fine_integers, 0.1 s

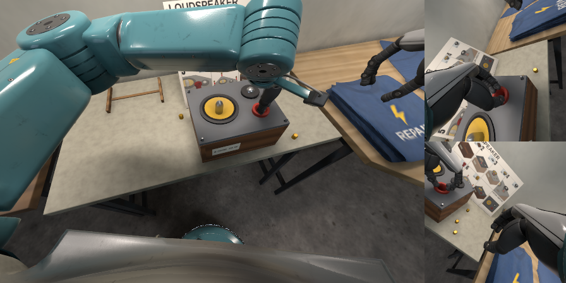R 484 -321 212, 0 0 -100, 94 34 0, 35, tips 15 22 124, 21 71 125, 4 72 126. L 485 -104 137, 0 -1 -100, -90 43 -1, 17, tips 16 -32 123, 21 -63 124, 4 -64 124. Base. Camera 197 6 425, 51 4 -86, 8 -100 0
48359,-32080,21196,-17991,-25754,-57,3460,1527,2184,12442,2137,7137,12502,431,7151,12559,48454,-10416,13719,16808,-26496,139,1655,1584,-3226,12261,2114,-6339,12410,427,-6424,12415,0,0,0

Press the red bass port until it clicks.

48423,-32088,21141,-17985,-25746,-47,3477,1511,2148,12409,2139,7169,12474,434,7145,12562,48442,-10363,12461,16801,-26466,-11,2863,1484,-2374,12514,2120,-6815,12598,427,-6770,12562,1,6,2
